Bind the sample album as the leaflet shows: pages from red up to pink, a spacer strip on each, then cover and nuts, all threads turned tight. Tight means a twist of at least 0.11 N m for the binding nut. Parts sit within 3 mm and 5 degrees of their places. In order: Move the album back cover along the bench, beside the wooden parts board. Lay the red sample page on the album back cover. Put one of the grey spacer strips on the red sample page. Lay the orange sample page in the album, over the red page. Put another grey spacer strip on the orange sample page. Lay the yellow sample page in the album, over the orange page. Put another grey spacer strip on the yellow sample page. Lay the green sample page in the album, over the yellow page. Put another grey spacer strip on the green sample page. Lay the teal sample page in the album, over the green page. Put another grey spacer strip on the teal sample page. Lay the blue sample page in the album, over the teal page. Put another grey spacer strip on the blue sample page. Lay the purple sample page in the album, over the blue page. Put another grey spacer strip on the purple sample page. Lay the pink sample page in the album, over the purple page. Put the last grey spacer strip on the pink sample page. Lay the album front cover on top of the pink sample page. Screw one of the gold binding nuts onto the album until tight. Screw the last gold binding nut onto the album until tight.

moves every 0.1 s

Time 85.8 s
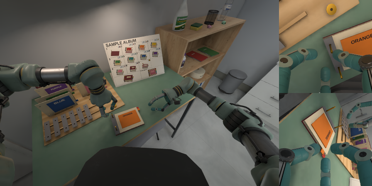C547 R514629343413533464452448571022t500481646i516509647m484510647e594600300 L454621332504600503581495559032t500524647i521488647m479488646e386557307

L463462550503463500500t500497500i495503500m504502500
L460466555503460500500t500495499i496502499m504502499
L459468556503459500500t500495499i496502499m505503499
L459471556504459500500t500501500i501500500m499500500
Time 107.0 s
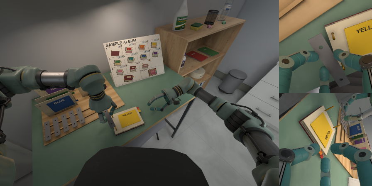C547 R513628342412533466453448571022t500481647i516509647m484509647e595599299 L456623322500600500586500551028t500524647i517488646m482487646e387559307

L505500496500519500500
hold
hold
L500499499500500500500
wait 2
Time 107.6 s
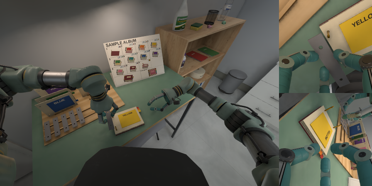C547 R513628342412533466453448571022t500481647i516509647m484509647e595599299 L457624321500600500591500541028t500524647i517488646m482487646e388558308

L502501500
L504503500501500499500
L507506502501499498500
L508508503501498498500
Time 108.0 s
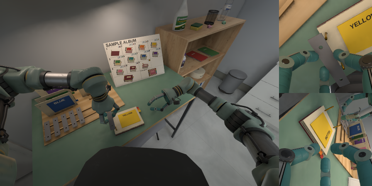C547 R513628342412533466453448571022t500481647i516509647m484509647e595599299 L459625322502600501591498541028t500524647i517488646m482487646e389559308

L508508503501498498500i499505498m503505498
L507507502501499498500
L504505500
L502504499
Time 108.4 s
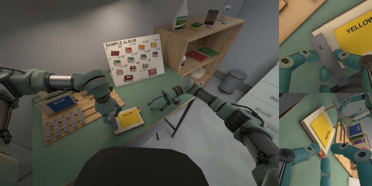C547 R513628342412533466453448571022t500481647i516509647m484509647e595599299 L461628323503600501591496542028t500524647i517489645m483487646e390562309

L500503499
L500503499
L500503499
L500503499
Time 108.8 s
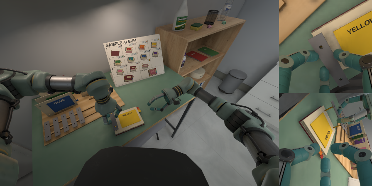C547 R513628342412533466453448571022t500481647i516509647m484509647e595599299 L461629323503600501590496542028t500524647i518489645m483487646e390563309

L500503499
L500502499
hold
Li499504500m502506499
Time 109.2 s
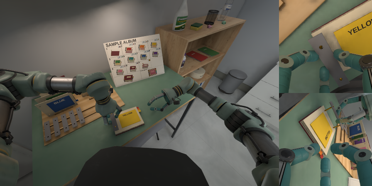C547 R513628342412533466453448571022t500481647i516509647m484509647e595599299 L461630323503600501590496542028t500524647i517489645m483488646e390563309

hold
hold
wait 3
L499499499
hold
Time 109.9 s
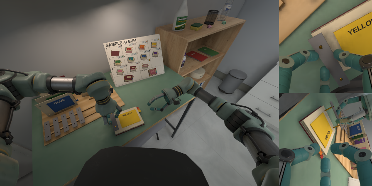C547 R513628342412533466453448571022t500481647i516509647m484509647e595599299 L461630323504600501590496542028t500524647i518489646m482488646e390563309

hold
hold
L500502499
L500506499
L500512499
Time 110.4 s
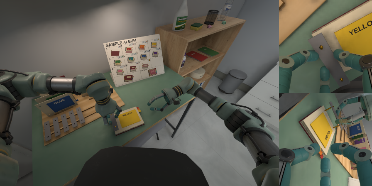C547 R513628342412533466453448571022t500481647i516509647m484509647e595599299 L460631323504600501591496542028t500524647i518489646m482488646e390564309

L501515499
L501516499t500493497i497504498m503504498
L501511499t500497499i496501499m504501499
Lt500502501i500498500m500498500
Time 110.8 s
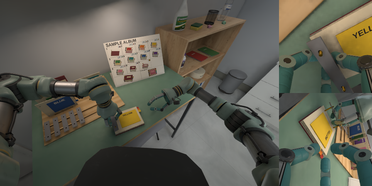C547 R513628342412533466453448571022t500481647i516509647m484509647e595599299 L461636323503600501590496542019t500517644i516493645m484493645e391567309

Lt500509502i506495502m493495502
L499499499t500512502i511493502m489493502
Lt500510501m490494502
hold
